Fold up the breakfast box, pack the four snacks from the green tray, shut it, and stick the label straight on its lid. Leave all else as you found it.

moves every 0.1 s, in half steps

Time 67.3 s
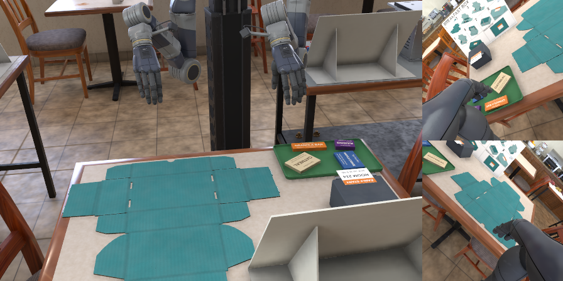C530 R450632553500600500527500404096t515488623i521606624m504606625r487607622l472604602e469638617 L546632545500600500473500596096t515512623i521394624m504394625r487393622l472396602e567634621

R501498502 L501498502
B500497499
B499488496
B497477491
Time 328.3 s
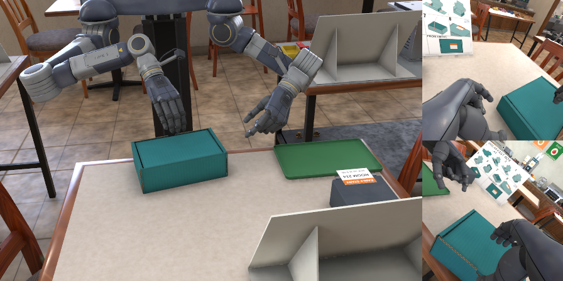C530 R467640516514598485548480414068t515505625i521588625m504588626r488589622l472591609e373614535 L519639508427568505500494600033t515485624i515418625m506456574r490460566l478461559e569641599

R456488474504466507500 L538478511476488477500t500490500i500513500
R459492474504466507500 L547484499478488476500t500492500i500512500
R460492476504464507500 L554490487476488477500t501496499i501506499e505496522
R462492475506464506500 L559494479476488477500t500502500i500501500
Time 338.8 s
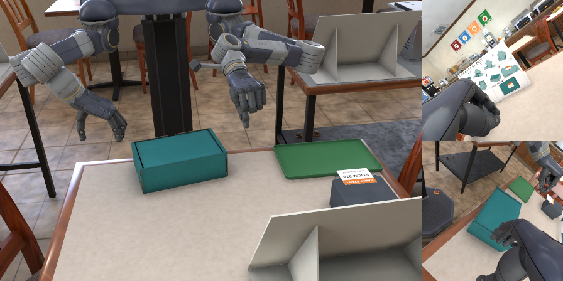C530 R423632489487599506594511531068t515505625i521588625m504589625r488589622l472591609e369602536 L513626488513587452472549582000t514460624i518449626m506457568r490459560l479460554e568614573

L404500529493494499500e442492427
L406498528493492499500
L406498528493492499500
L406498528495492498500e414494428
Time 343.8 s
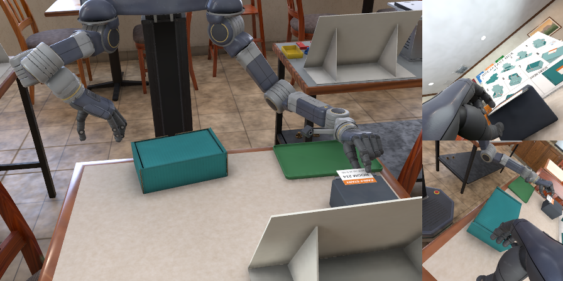C530 R423632489487599506594511531068t515505625i521588625m504589625r488589622l472591609e369602536 L586652468509554416495584553016t515475624i515429625m506457574r490459566l479461559e553658595

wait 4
Lt500495500i500503501
L498496501
Lt500495500i500504500
Lt500496500i500506500
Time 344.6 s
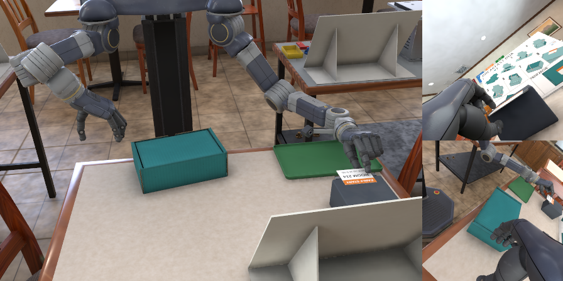C530 R423632489487599506594511531068t515505625i521588625m504589625r488589622l472591609e369602536 L586652468509554416495584553011t515470624i515432626m506457574r490459566l479461559e553657595

Lt500496500i500506500
Lt500496500i500505500
Lt500496500i500501500
Lt500496500
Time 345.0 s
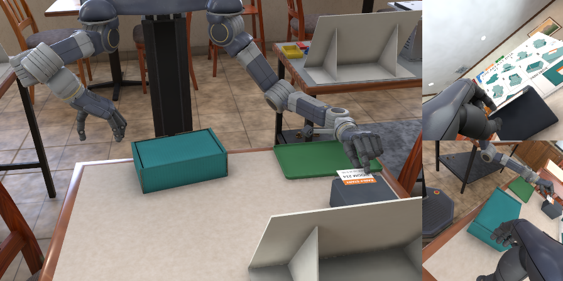C530 R423632489487599506594511531068t515505625i521588625m504589625r488589622l472591609e369602536 L586652468509554416495584553004t515466624i515436626m506457574r490459566l479461559e553657595

L499498503t500496500
Lt500496500
Lt500496500
Lt500495500
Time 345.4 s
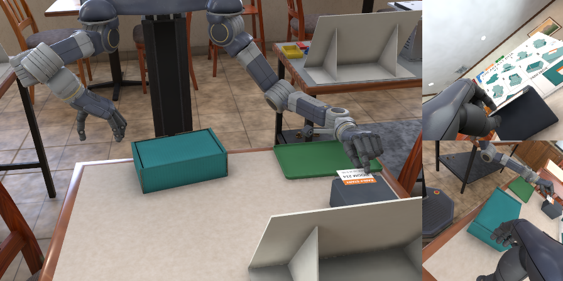C530 R423632489487599506594511531068t515505625i521588625m504589625r488589622l472591609e369602536 L586652468509554416495584553000t516461625i515436626m506457574r490459566l479461559e553657595

Lt499499499i500504499
Lt501491496i502514496m500500499r500500499l500500499
Lt501486494i503519494m500500497r499500497l500499498
Lt501493497i502511496
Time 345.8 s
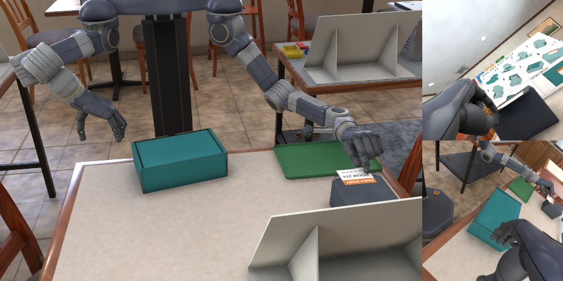C530 R423632489487599506594511531068t515505625i521588625m504589625r488589622l472591609e369602536 L586651468509553416495585553000t516454622i516440625m506457573r490459565l479461558e553657595

L499500503t500499500i501507498m500500497r500500497l500499498
L497498504i501509497
Lt500499500i501510497
L499496503t501496498i502511496m500500499r500500499l501500499
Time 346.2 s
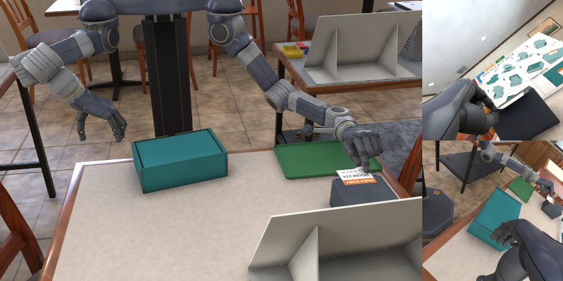C530 R423632489487599506594511531068t515505625i521588625m504589625r488589622l472591609e369602536 L586651468509553416495585553000t516454622i516441625m506456570r490459562l478460556e553657596

L499496503t501493497i502512496
L499496503t501492497i502512496m500500499
Lt501491496i502514495m500500499r500500499
L497496504t501491496i502514495l500500499
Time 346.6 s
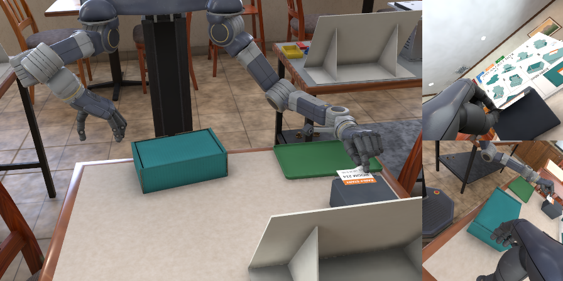C530 R423632489487599506594511531068t515505625i521588625m504589625r488589622l472591609e369602536 L586651468509554416495584553000t516453622i516442625m506456569r490459562l479460556e554657596

L497494504t501489495i502515494m500500499r500499499
L499492503i503516494m500500499
L499492503t502487494i503517493r500499499
Lt502486494i503518493m500500499
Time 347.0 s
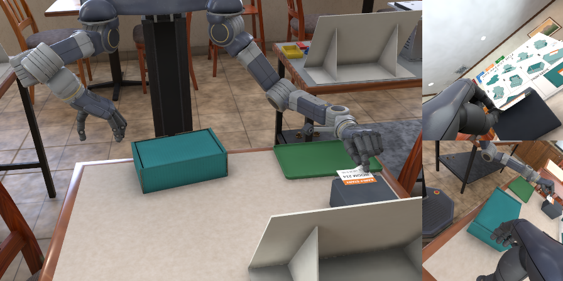C530 R423632489487599506594511531068t515505625i521588625m504589625r488589622l472591609e369602536 L586650467509554416495584553000t516453622i516443625m506456568r490459561l479460555e554656595

Lt502485493i503518492l500499499
Lt503484492i504519491m500500499r499500499
Lt503483492i504521491m500500499
Lt503482491i504521490
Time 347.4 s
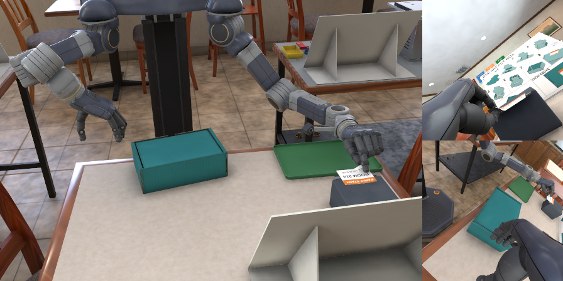C530 R423632489487599506594511531068t515505625i521588625m504589625r488589622l472591609e369602536 L586650467509554416494584553000t517453622i519444625m507456567r490458560l478459554e554656596

Lt501481490i501523489m500500499r500500499l500500499e489508492
L497496504e479514486
L499498503498500501500t503479489i505525488m500499499e474514482
Le472514481
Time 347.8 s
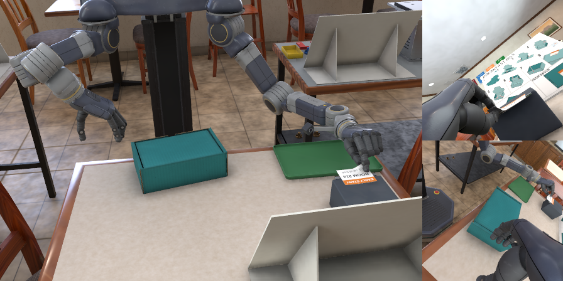C530 R423632489487599506594511531068t515505625i521588625m504589625r488589622l472591609e369602536 L586650467509553416494585553000t516452622i517444625m507456566r490458559l478459553e551659593

Lt504478488i505526486m500499499r500499499e471514479
Lt504477487i506527486m500500499l501500499e471512479
Lt504476486i506528485e473510478
Le473508478
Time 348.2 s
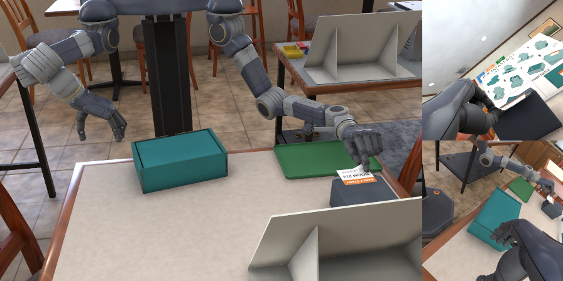C530 R423632489487599506594511531068t515505625i521588625m504589625r488589622l472591609e369602536 L586650467508553416494585553000t516452622i516444625m507455565r490458558l478459553e544661589

Lt504474485i506530484m500500499r500500499l500499499e472506477
L498494501509500500500i506531483e489498483
L497490499524500503500t505473484i507532482m500500498
L498486496534500504500t505472483i507532481r500499499
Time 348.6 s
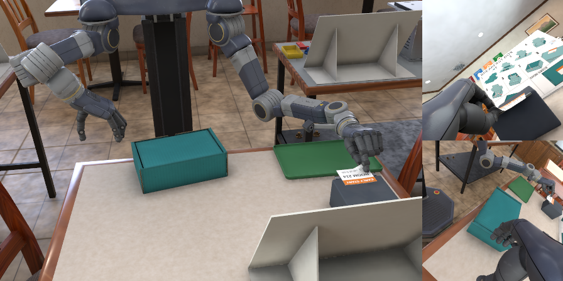C530 R423632489487599506594511531068t515505625i521588625m504589625r488589622l472591609e369602536 L586650467508557419494582557000t516452621i516444625m507455564r490458557l478458552e543661587

L499486494538500502500
L499486494538500502500
L500488491539500504500
L501490490539500504500
